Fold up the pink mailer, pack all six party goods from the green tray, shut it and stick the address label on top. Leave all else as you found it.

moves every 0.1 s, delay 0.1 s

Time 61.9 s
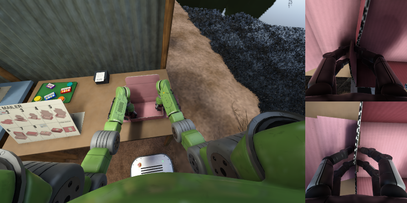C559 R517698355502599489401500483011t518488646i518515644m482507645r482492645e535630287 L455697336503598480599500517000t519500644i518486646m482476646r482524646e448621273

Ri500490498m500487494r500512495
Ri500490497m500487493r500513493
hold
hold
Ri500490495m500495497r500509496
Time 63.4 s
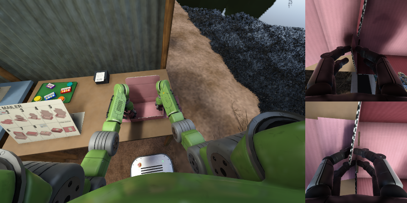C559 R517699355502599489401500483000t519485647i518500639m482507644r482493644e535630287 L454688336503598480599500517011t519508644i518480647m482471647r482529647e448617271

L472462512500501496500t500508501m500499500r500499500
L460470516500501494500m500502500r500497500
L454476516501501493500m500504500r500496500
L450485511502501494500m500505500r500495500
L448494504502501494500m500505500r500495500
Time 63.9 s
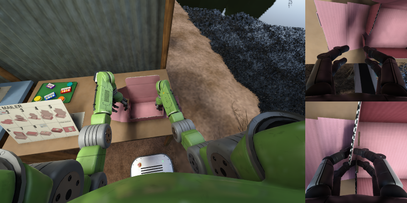C559 R517699355502599489401500483000t519485647i518500639m482507644r482493644e535630287 L439669342512598482598491515033t519524646i518475646m482468647r482531647e442608277

L447501498502501494500t500501500m500505500r500495500
L446504496502500494500
L451513494502500494500
L457524495502501494500
L472537496502501494500
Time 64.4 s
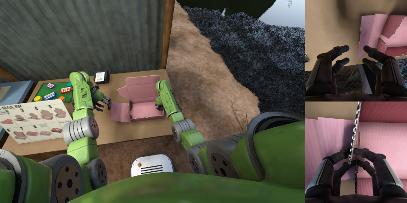C559 R517699355502599489401500483000t519485647i518500639m482507644r482493644e535630287 L413670342523596484597479514034t519525646i518475646m482475647r482525647e428605281

L490546498502501495500
L502539499502500497500
L504519500
hold
hold
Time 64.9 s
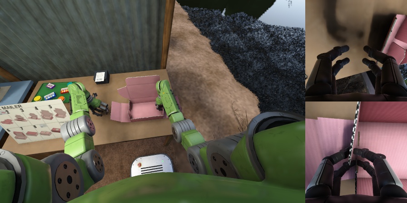C559 R517699355502599489401501483000t519485647i518499639m482507644r482493644e536630287 L406687341531594486595470513034t519525646i518475646m482475647r482525647e422611284

hold
hold
hold
L502500499
hold
hold
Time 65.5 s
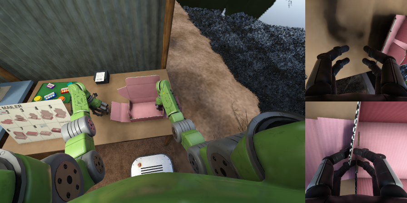C559 R517699355502599489401501483000t519485647i518499639m482507644r482493644e535630287 L406687341531594487595471513034t519525646i518475646m482475647r482525647e423611283

Lt500503500i500502500r500503500
Lt500519500i500509500m500508500r500512501
Li500514496r500512501
Li500514495m500507500r500512500
Li500513495r500511499
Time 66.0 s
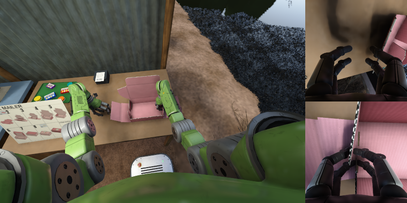C559 R517699355502599489401500483000t519485647i518499639m482507644r482493644e535630287 L406688341531594487595471513040t519542646i518485644m482481647r482535647e423612283

Li500513494m500502500
Li500512493
Li500512493
Li500512492
Li500511492
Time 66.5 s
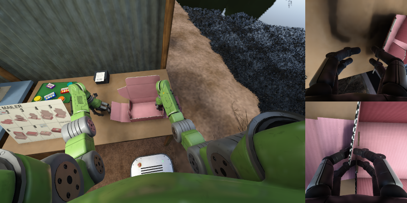C559 R517699355502599489401500483000t519485647i518499639m482507644r482493644e535630287 L406688341531594487595471513024t519544646i518504635m482484647r482544646e423612283

Li500510491
Li500510491
Li500509490
L502501500500501499500i500507492
L506512503498502497500i500504493
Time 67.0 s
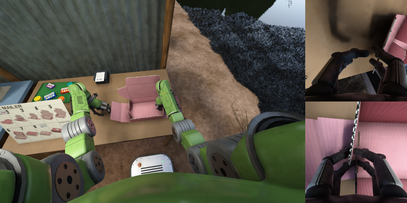C559 R517699355502599489401500483000t519485647i518499639m482507644r482493644e535630287 L406688341531594487595471512008t519544646i518519621m482484647r482544646e423612283

L510523506496503495500i500502494
L514525506496502495500i500501495
L517520504497502496500i500501495r500503500
L518513502498501497500i500500495r500505501
L519508501499501498500i500500495r500507501
